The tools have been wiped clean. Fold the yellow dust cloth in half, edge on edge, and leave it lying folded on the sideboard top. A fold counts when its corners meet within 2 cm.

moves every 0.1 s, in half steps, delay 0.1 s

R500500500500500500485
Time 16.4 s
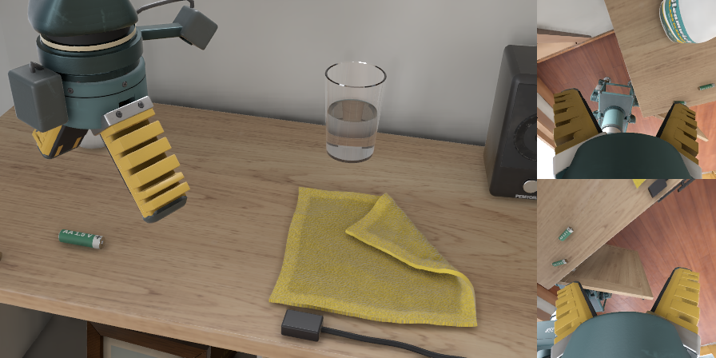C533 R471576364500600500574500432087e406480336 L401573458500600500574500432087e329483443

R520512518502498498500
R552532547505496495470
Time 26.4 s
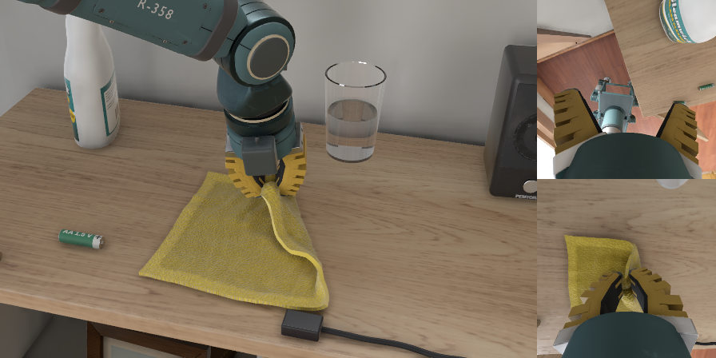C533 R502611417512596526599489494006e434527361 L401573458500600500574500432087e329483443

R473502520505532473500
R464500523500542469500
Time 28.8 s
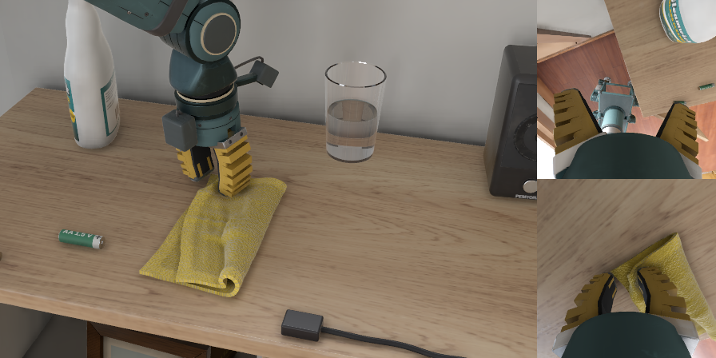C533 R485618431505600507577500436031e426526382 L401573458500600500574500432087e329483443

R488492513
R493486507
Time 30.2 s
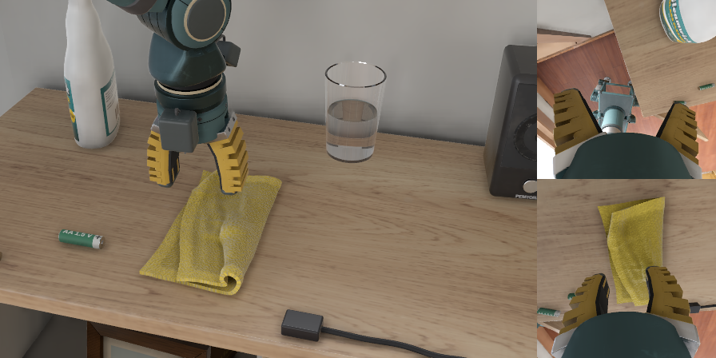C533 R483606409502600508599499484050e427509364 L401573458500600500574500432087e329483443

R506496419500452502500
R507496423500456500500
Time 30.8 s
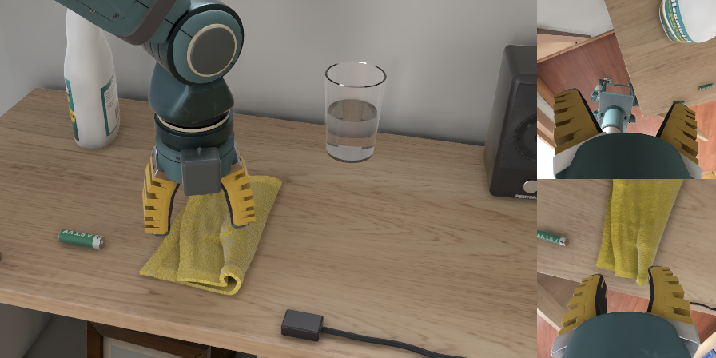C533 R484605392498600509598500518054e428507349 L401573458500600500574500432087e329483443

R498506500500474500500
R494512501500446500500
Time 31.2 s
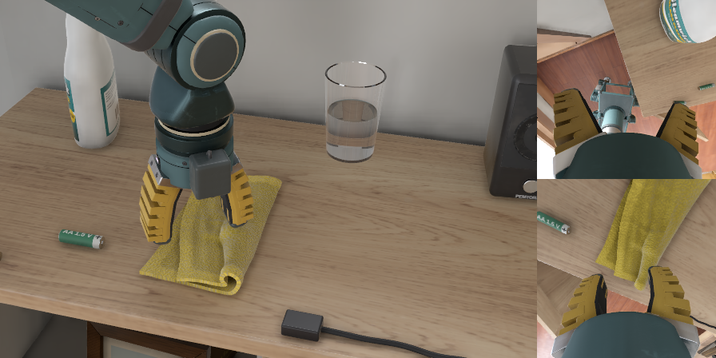C533 R483606392496600508591500542054e429509348 L401573458500600500574500432087e329483443

R492516502500434500500
R492516502500434500500
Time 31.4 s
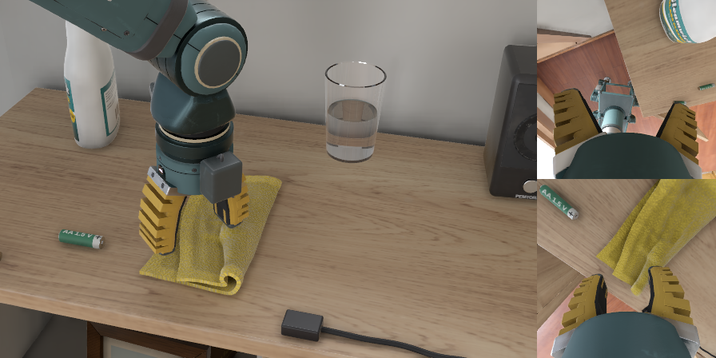C533 R483608392494600507578500563054e430511347 L401573458500600500574500432087e329483443

R494516501500436500500
R494518501500442500500
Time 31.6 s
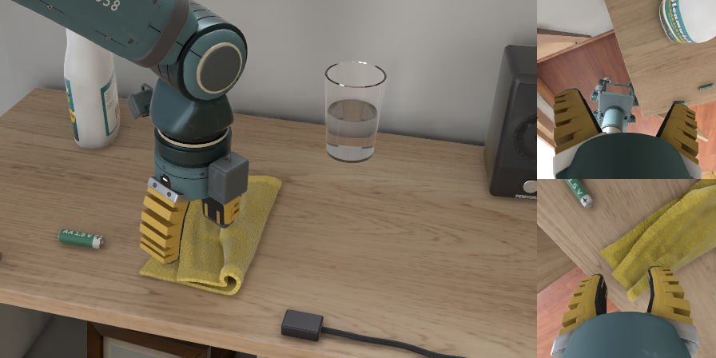C533 R482610392493600505560500580054e431513346 L401573458500600500574500432087e329483443

R494526501500456500500
R498530500500474500500
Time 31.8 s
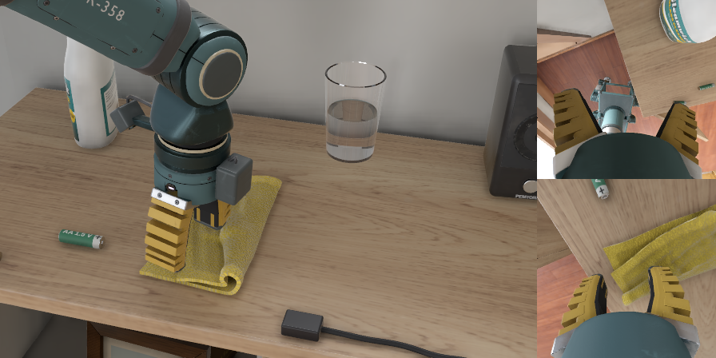C533 R481612393492600504543500590054e432515346 L401573458500600500574500432087e329483443

R500530500500488500500
R500526500500496500490
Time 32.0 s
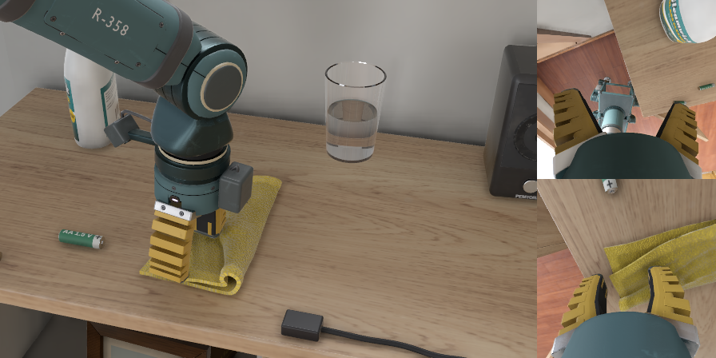C533 R481615393491600503536500593054e433517346 L401573458500600500574500432087e329483443

R500514500
R500506500
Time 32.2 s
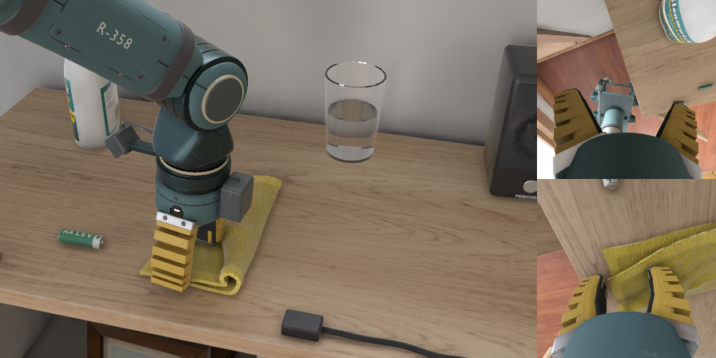C533 R481618393491600503535500594054e433519347 L401573458500600500574500432087e329483443

hold
hold
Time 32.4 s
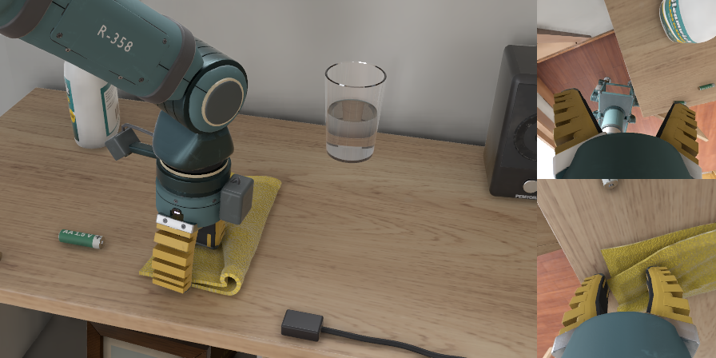C533 R481618393491600503535500594046e434520347 L401573458500600500574500432087e329483443

hold
R500500500500500500490
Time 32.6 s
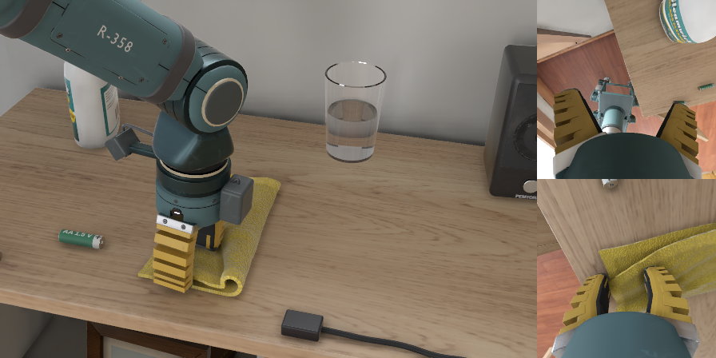C533 R481618393491600503535500594046e434520347 L401573458500600500574500432087e329483443

R501500504500500500490
R501500506500500500490
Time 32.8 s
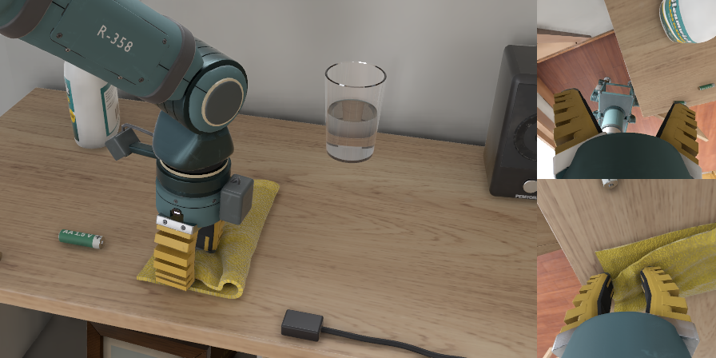C533 R481618393492600503535500594038e434520347 L401573458500600500574500432087e329483443

R502500510500500500490
R504500511500500500490
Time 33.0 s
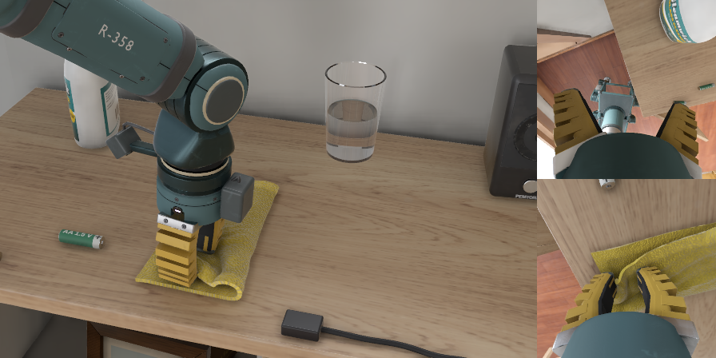C533 R481618394492600503535500594030e434520347 L401573458500600500574500432087e329483443

R504500511500500500490
R504500511500500500490
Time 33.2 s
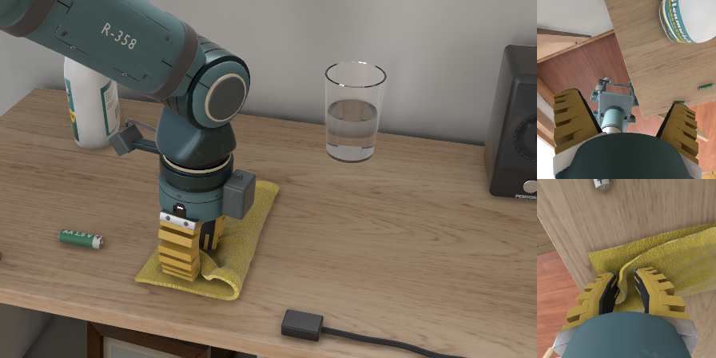C533 R482618395492600503535500594022e434520348 L401573458500600500574500432087e329483443

R505500513500500500490
R505500513500500500493
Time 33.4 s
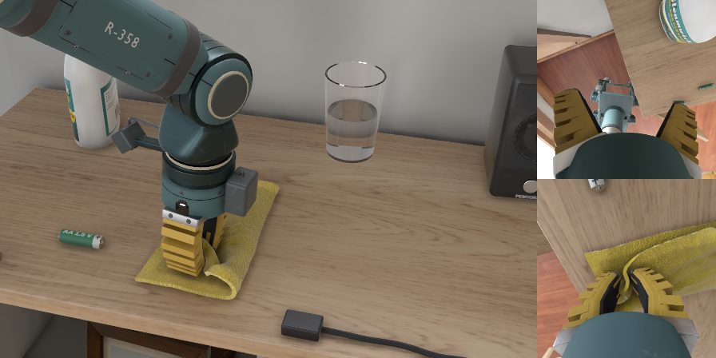C533 R482618396492600503535500594014e434521349 L401573458500600500574500432087e329483443

R504500511500500500493
R504500511
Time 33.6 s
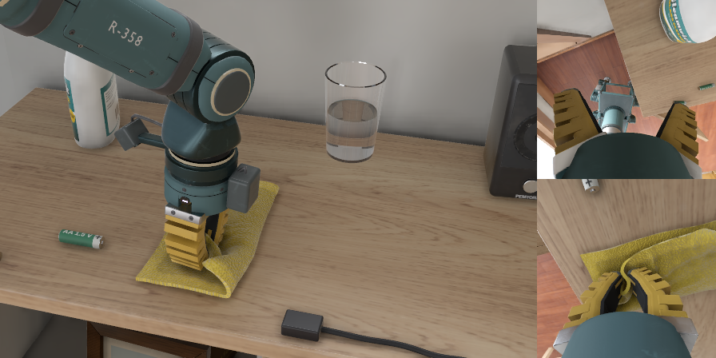C533 R483618398492600503535500594006e434522350 L401573458500600500574500432087e329483443

R504500509
R504498507
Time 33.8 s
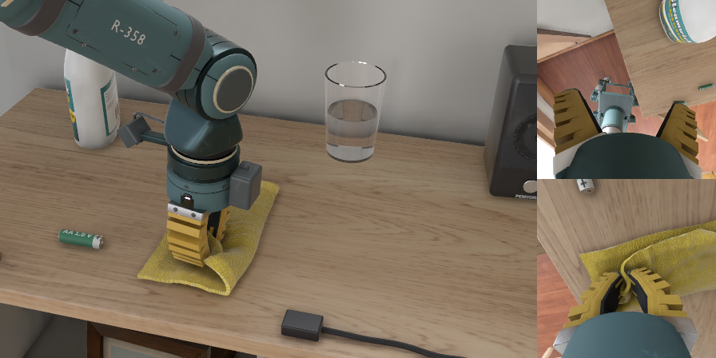C533 R483618399491600503535500594006e434522351 L401573458500600500574500432087e329483443

R503498505
hold
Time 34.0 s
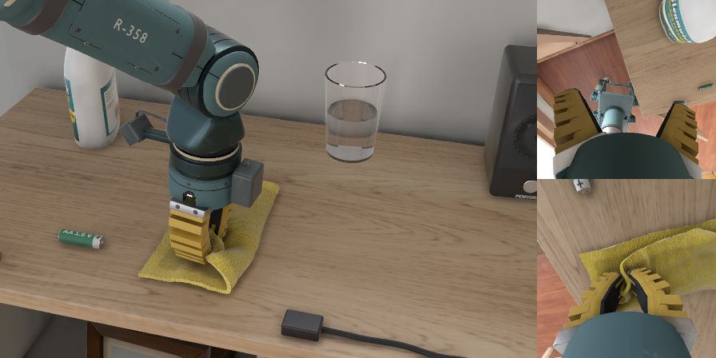C533 R484618399491600503535500594006e434523351 L401573458500600500574500432087e329483443

hold
R500498500
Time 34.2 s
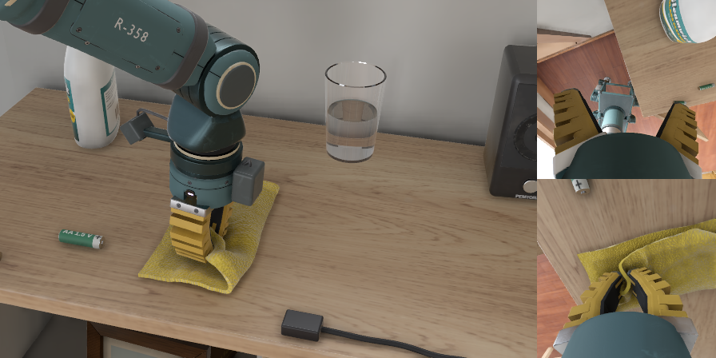C533 R484618400491600503535500594006e434523352 L401573458500600500574500432087e329483443

R496490501500504500500
R495480503500508500500
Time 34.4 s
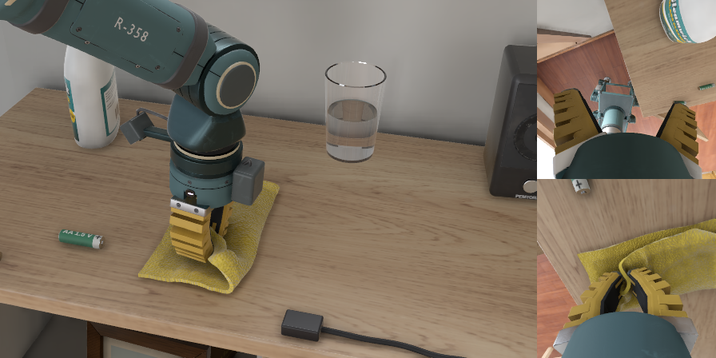C533 R484617400491600503535500594006e434523352 L401573458500600500574500432087e329483443

R489476504500514502500
R485478505500518502500
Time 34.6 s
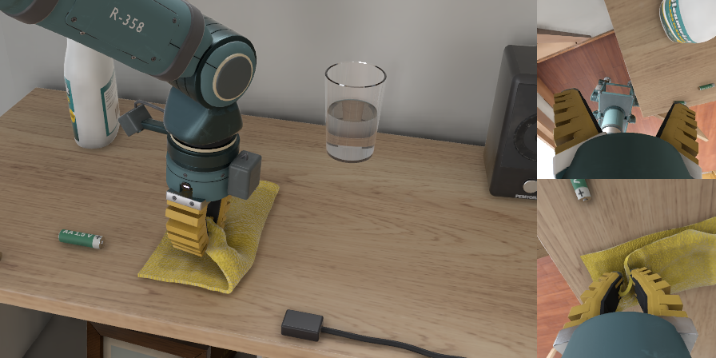C533 R483615400491600504539500592006e434521352 L401573458500600500574500432087e329483443

R481480506500524502500
R479480508500526500500
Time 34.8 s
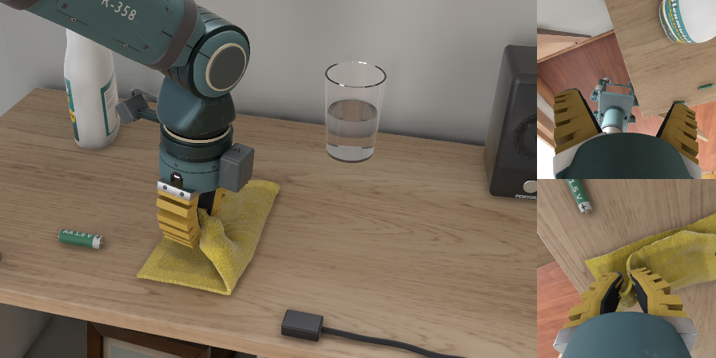C533 R481613401491600504545500589006e433519351 L401573458500600500574500432087e329483443

R485488505500516500500
hold
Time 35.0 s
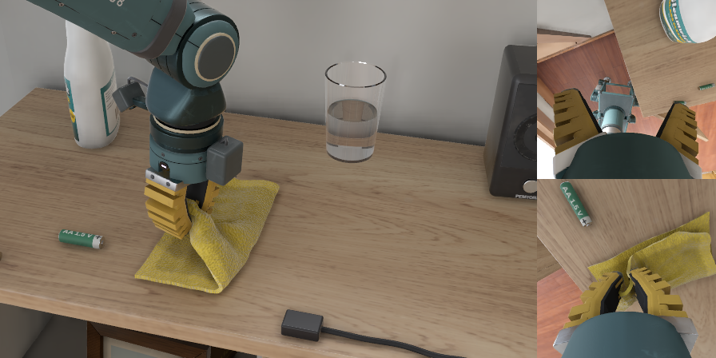C533 R479611402492600505554500584006e432515351 L401573458500600500574500432087e329483443

hold
R500500500500500502500
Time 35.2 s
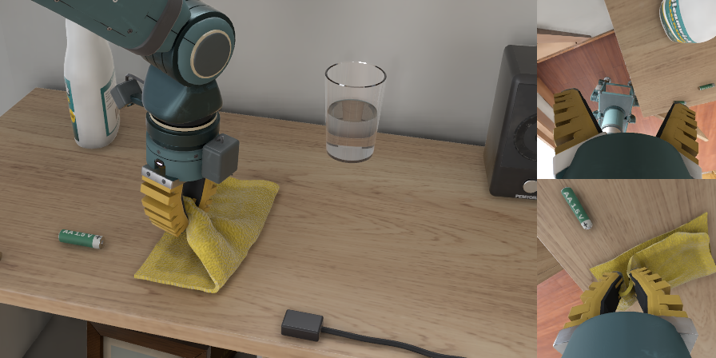C533 R479611401492599505554500584006e431515351 L401573458500600500574500432087e329483443

hold
R500500500
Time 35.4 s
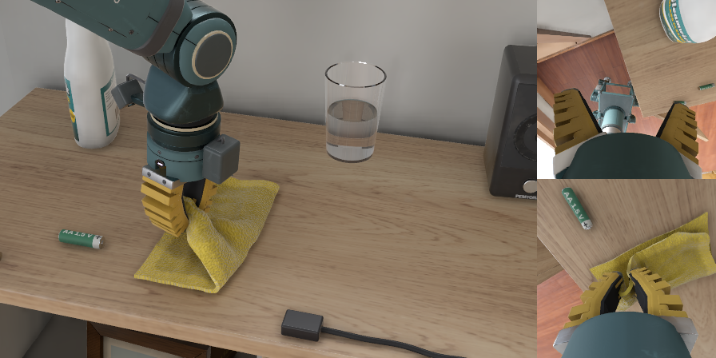C533 R478610401491599506554500584006e431515351 L401573458500600500574500432087e329483443

hold
R500502500498500500500
R496504503485500507500
